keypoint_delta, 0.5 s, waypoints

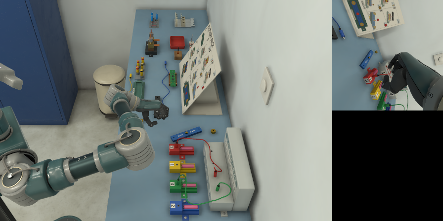R -12 899 869, 44 85 -30, 83 -26 48, 12, tips 17 28 106, 17 67 108, 6 43 74, -10 41 66, -21 39 59. Base. Camera 1040, 1 69 72, 100 -1 0

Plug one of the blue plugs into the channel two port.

R492499648478523606488511596t500500500i500500500m500500500r500500499l500500500 B500500500
